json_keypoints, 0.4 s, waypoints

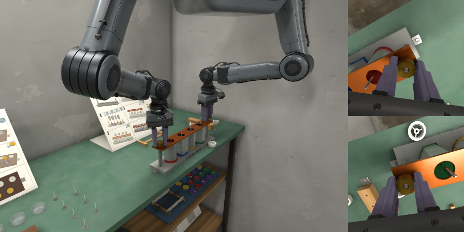R 265 -167 120, 0 -1 -100, -24 97 -1, 28. L 150 152 120, 0 0 -100, 30 95 0, 28. Base. Camera -549 508 521, 80 -48 -35, -51 -86 0
{"right": {"points": [265.3, -166.5, 239.6, 270.9, -190.9, 119.8, 259.2, -144.0, 119.4]}, "left": {"points": [150.2, 151.9, 240.2, 156.9, 175.3, 120.2, 142.4, 129.2, 120.1]}, "base": [0.0, 0.0, 0.000]}

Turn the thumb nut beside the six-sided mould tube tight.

{"right": {"points": [265.3, -166.9, 239.8, 250.8, -184.5, 119.9, 279.4, -150.6, 119.7]}, "left": {"points": [150.9, 152.3, 241.0, 171.9, 159.7, 121.0, 129.9, 145.5, 121.0]}, "base": [-0.1, 0.2, 0.000]}
